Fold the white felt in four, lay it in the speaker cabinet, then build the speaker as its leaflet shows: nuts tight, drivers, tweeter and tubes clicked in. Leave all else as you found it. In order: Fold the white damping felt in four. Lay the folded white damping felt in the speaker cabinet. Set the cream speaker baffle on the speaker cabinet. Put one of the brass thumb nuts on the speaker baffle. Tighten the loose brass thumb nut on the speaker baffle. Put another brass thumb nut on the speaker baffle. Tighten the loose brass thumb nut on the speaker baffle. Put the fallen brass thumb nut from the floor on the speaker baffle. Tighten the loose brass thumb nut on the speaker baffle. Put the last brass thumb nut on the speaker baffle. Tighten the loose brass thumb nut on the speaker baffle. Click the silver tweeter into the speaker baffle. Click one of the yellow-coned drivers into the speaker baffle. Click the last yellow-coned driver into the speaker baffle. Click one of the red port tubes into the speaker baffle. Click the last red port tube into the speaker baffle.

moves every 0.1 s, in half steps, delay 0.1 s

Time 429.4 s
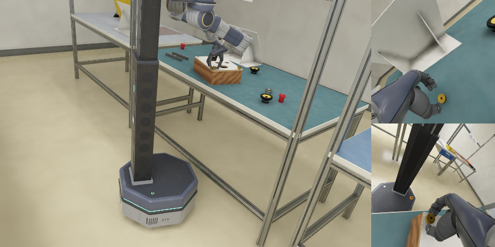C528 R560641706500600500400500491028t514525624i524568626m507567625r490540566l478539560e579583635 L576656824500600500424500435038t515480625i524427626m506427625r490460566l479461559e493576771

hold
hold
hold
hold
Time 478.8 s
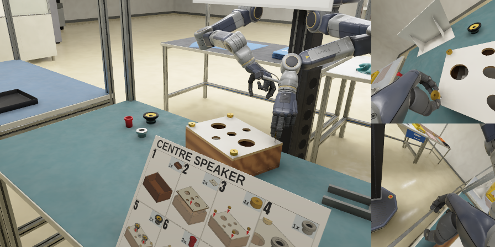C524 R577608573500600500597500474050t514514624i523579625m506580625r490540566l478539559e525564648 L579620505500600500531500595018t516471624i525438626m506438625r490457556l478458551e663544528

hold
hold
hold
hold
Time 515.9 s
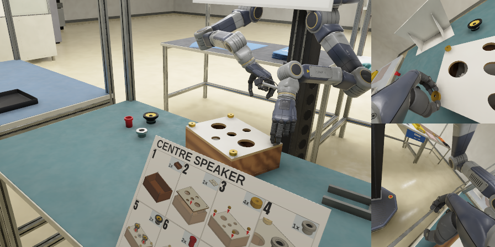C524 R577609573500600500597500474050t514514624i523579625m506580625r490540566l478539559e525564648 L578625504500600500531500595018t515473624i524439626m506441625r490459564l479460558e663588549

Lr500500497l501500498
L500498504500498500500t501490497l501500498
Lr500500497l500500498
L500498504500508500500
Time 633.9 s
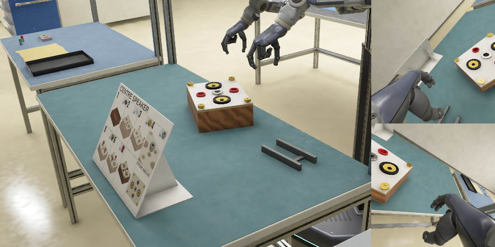C525 R545656770500600500400500500061t515509624i524585625m506584626r490540566l479539559e625627824 L556626626500600501599500513060t515491625i523415625m506416625r490460566l478461559e650567588

hold
hold
hold
hold
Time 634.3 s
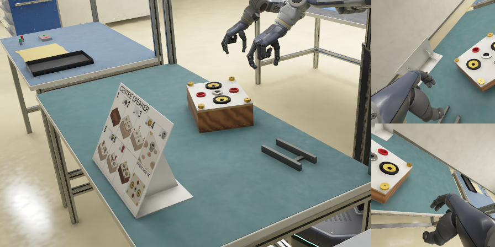C525 R545656770500600500400500500061t515509624i524585625m506584626r490540566l479539559e625627824 L556626626500600501599500513060t515491625i523415625m506416625r490460566l478461559e650567588

hold
hold
hold
hold
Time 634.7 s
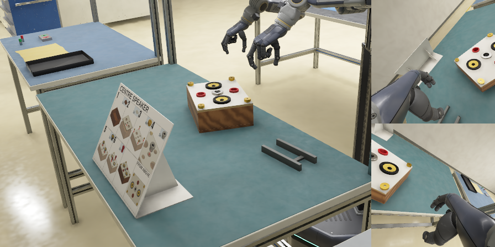C525 R545656770500600500400500500061t515509624i524585625m506584626r490540566l479539559e625627824 L556626626500600500599500513060t515491625i523415625m506416625r490460566l478461559e650567588

done
